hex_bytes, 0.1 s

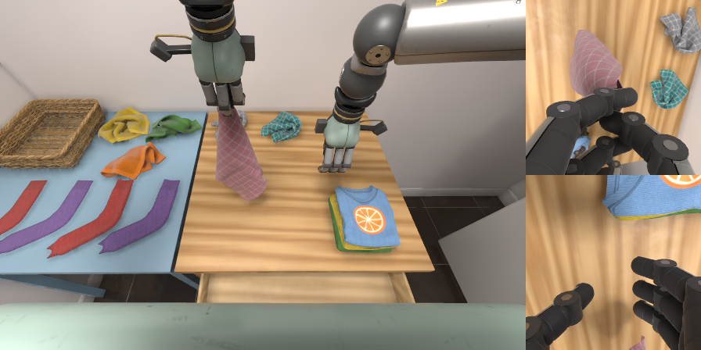R 176 444 367, 0 100 0, -1 0 -100, 35, tips 0 -27 145, 23 25 147, 0 25 146, -23 25 146. L -66 261 363, 0 97 25, 2 -25 97, 0, tips 0 -3 140, 23 10 140, 0 -15 150, -23 14 139. Base. Head 0 54. Camera 1446, 0 82 58, 100 0 0

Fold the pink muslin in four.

800800800800800800B818008008008008008008008008008008008007FF7FE7F1800800800FFF800800800800800800800800800800800800800800800800800
